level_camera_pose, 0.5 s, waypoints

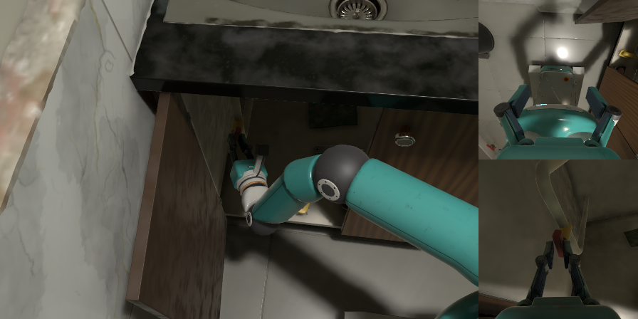R -101 984 538, -27 23 94, 90 39 17, 16. L -40 702 -39, 0 100 0, 15 0 99, 96. Camera 1401, -9 89 44, 100 10 0
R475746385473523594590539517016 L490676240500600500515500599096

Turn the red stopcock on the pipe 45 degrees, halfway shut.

R476747384468506594569569519000
